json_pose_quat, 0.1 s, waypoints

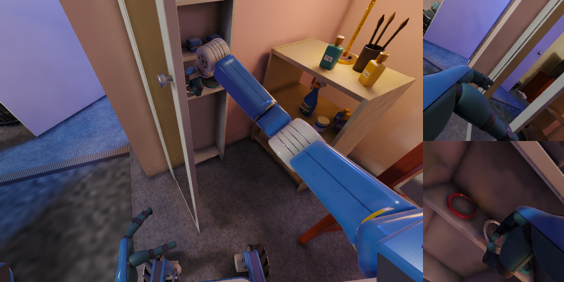R 745 3 528, 8 3 -100, 92 38 8, 0, tips 18 36 106, 19 54 108, 6 45 63. L 299 122 399, 62 -77 -14, -78 -62 -3, 96, tips 15 12 123, 21 -106 124, 4 -106 125. Base. Head -5 48. Camera 130 -7 930, 67 -6 -74, -9 -100 0
{"right": {"position": [0.745, 0.003, 0.528], "rotation": [0.025, 0.558, 0.829, 0.034], "gripper": 0.000, "thumb": [0.018, 0.036, 0.106], "index": [0.019, 0.054, 0.108], "middle": [0.006, 0.045, 0.063]}, "left": {"position": [0.299, 0.122, 0.399], "rotation": [0.276, 0.674, -0.336, 0.597], "gripper": 0.096, "thumb": [0.015, 0.012, 0.123], "index": [0.021, -0.106, 0.124], "middle": [0.004, -0.106, 0.125]}, "base": [0.000, 0.000, 0.000], "head": [-0.089, 0.837]}

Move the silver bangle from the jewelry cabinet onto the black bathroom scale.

{"right": {"position": [0.741, 0.001, 0.533], "rotation": [0.033, 0.557, 0.829, 0.044], "thumb": [0.018, 0.038, 0.104], "index": [0.020, 0.051, 0.106]}, "left": {"position": [0.298, 0.121, 0.400], "rotation": [0.275, 0.674, -0.336, 0.598]}, "base": [0.000, 0.000, 0.001], "head": [-0.070, 0.836]}
